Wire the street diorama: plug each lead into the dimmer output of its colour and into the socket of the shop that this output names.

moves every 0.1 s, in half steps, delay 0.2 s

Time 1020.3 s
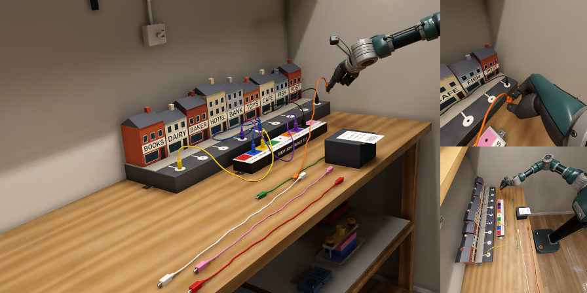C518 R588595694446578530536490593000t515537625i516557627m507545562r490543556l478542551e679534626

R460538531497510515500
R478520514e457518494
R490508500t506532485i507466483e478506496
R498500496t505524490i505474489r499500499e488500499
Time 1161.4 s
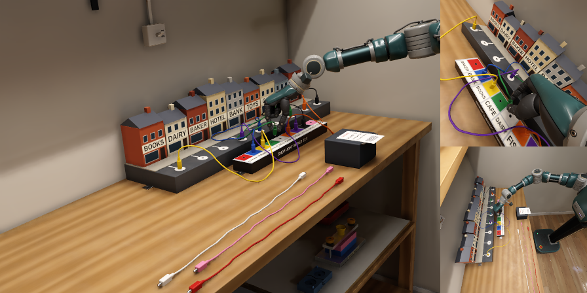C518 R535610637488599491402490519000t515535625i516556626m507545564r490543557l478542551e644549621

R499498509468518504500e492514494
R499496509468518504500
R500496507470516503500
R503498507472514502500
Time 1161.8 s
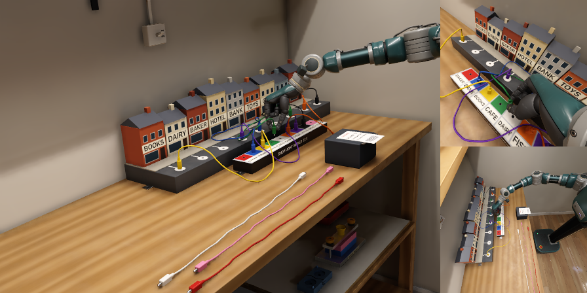C518 R534610638483594470406493533000t515535625i516556626m507545564r490543557l478542551e644552620

R501498506476512502500
R500498503483510503500
R501498498492506501500
hold
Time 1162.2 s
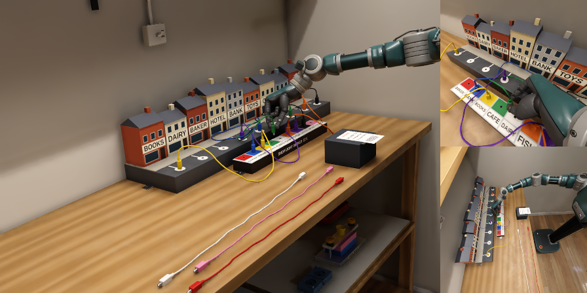C518 R534609640477586454410499543000t515535625i516556626m507545564r490543557l478542551e642555619

hold
R500498497
hold
hold
hold
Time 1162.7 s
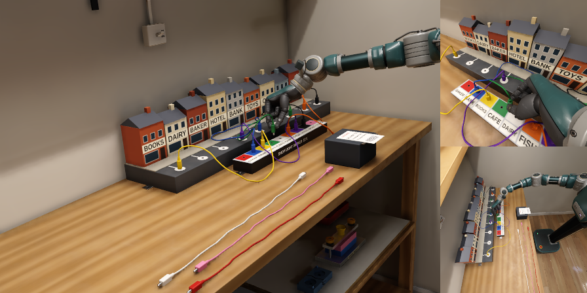C518 R534609640476585453410500544000t515535625i516556626m507545564r490543557l478542551e643556619

R496504482498500503500t505521492i503480492m500500499r500500499
R492512470496500505500
R492516467495500506500
R493514475496500505500
R496512485
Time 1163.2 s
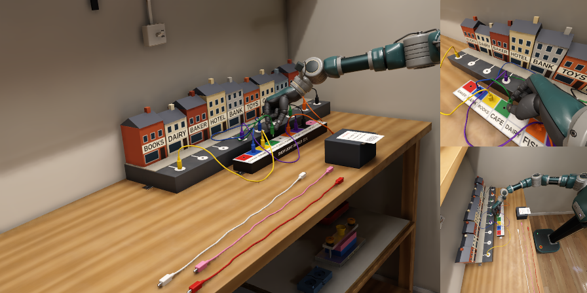C518 R533610637475584451410499544000t515536625i516557626m507545563r490543556l478542551e643557619

R499512492
R501512496
R501510496
R501508496
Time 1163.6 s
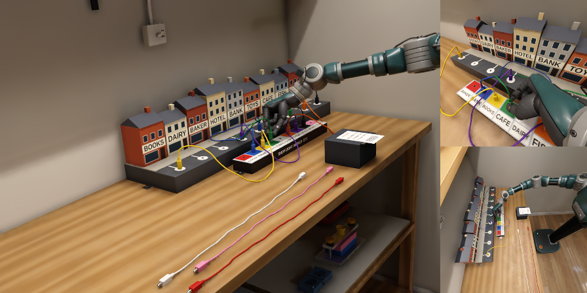C518 R532613634473582450410497544000t516536625i516557626m507545563r490543556l478542551e643560618

R501506496500500500500
hold
R502504497t502520493
hold
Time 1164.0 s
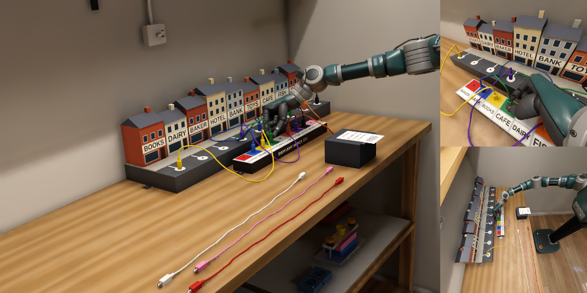C518 R532615634473582450410497544000t517536624i516557626m507545563r490543556l478542551e642560617

hold
R504508495502500501500t502529487i506470485
R505512494502500504500t504536481i508463478
R505514494t504537481i508462478
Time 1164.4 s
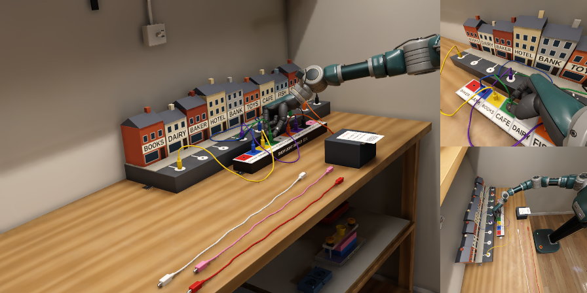C518 R532615634473582450410497544000t517536625i516557626m507545563r490543556l478542551e642561617

R505516494
Rt503536481
R504514495
hold
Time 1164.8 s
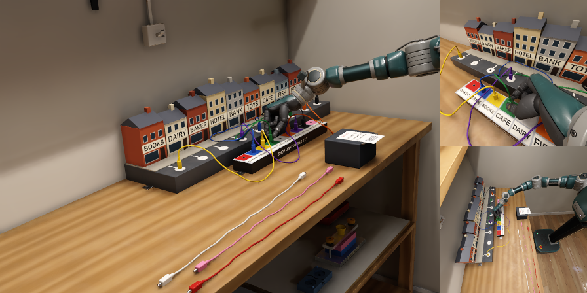C518 R532615634470582451411494544000t517537624i516557626m507545563r490543556l478542551e643562617

hold
hold
hold
hold
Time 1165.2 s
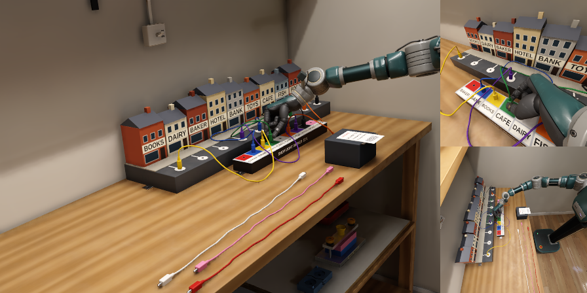C518 R532615634470582450411494544000t517537624i516557626m507545563r490543556l478542551e643562617

R506516495498500499500t502536481i508461476
R506518495498502499500
R509520494498516499500i508460476
R510522490500530497500e530480517
R511522488500534497500e525464520
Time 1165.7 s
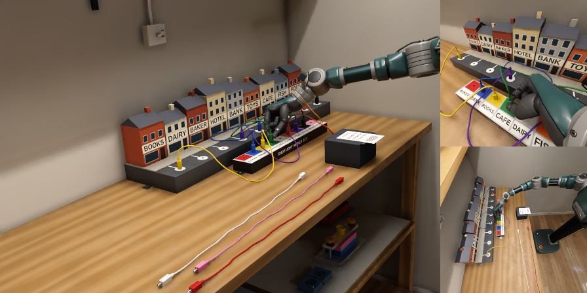C518 R532616634469581450411494546000t517537624i516557626m507545563r490543556l478542551e644562617

R508522489500532497500e513458517
R505520489500522497500
R504516491500498497500
R502516494500478497500
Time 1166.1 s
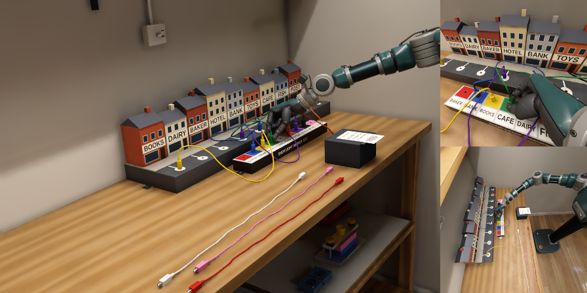C518 R533616634458581458424494565000t516537624i517557626m507545563r490543556l478542551e649555621

R501518496500468497500
R501518496501462498500
R502518494501468498500
hold
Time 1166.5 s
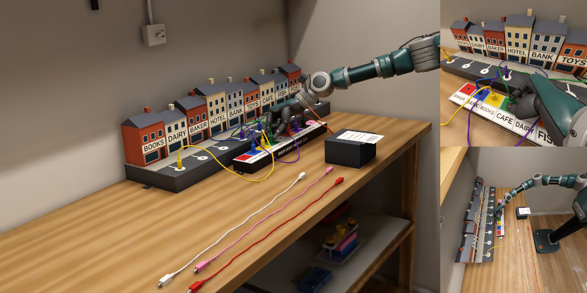C518 R533617634464581453416494554000t518537624i516557626m507545563r490543556l478542551e647559619

hold
Rt499537480i508460475
R504518491
R504520491
R503514492
R502506494
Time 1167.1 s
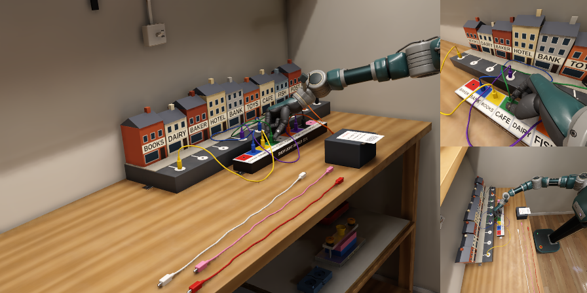C518 R533617634469580450411494545000t518537624i516557626m507545563r490543556l478542551e644563617

R501500496
R502494497
R502494497
hold
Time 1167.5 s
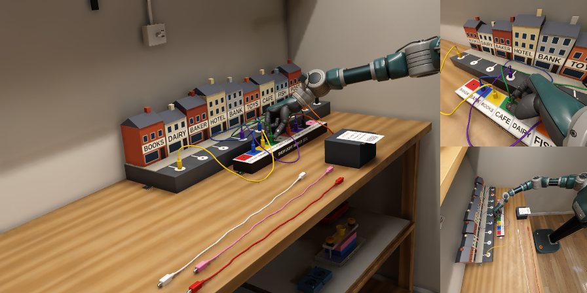C518 R532617634470581449411495545000t517537624i516556626m507545563r490543556l478542551e644562617

hold
hold
hold
R501498496
R501502496t501528487i506468483
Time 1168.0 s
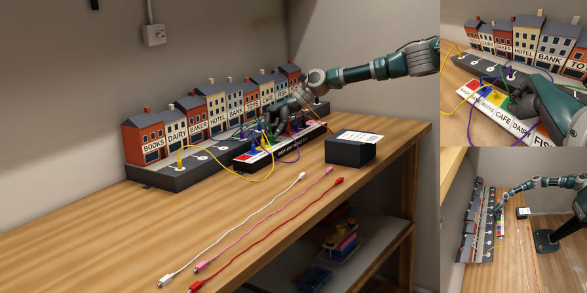C518 R532616634470581449411495544000t515537624i516557626m507545563r490543556l478542551e644562617

Rt500510497i502488496
Rt500499500i500501500
Rt500499500i500501500
Rt500499500i500501500
Rt500498500i500501500
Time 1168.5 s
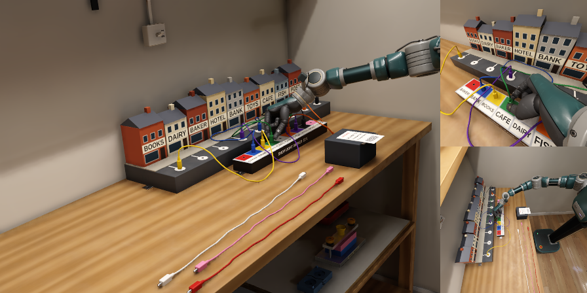C518 R533616634470581449411495545001t516536624i516558626m507545563r490543556l478542551e644562617

Rt500495500i499505499m500500502r500499501l500499501
Rt500490499i499510498m500501504r500497503l500500503
Rt500493500i499508499m500500505r500498506l500499504
Rt499496500i499504500m500498507r500499504l501497504
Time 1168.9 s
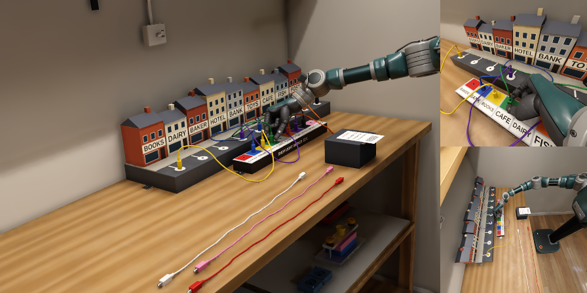C518 R533617634470581449411495544005t516533625i516561626m507545563r490542556l478542551e644562617

R501494498m500498506r500500503l501498505
R509476509i500499500m500500502r500500502
R514456518504500498500t500502500m499500504r500500505l501500503
R518444513513500492500i500498500m499500502r500500502
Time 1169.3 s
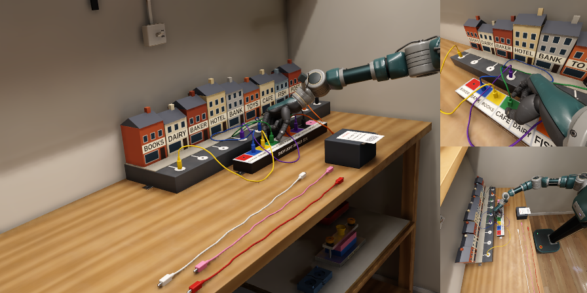C518 R533617634470581449411495544015t515526624i515568626m507543571r490540561l478539556e644562617

R521444498522502486500t500501500r500500502
R535446486529504481500m500500501r500500501
R551450480531504481500
R566454477532504479500
